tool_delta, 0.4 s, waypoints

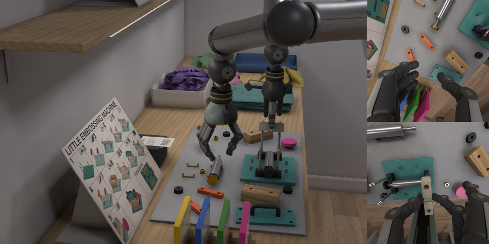R 288 608 1609, 0 100 2, 19 -1 98, 12, tips 0 -16 144, 23 77 145, 0 14 146, -23 87 141. L 98 588 1329, -1 100 0, 97 1 23, 38, tips 0 28 145, 23 -27 147, 0 -27 147, -23 -27 147. Base. Camera 765, 0 35 94, 100 1 0

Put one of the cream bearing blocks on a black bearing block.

R502500508499500500488t500514494i500500500m500479490r500500500 L499500500500500500501t500501500i500500500m500499500r500499500 B501501500
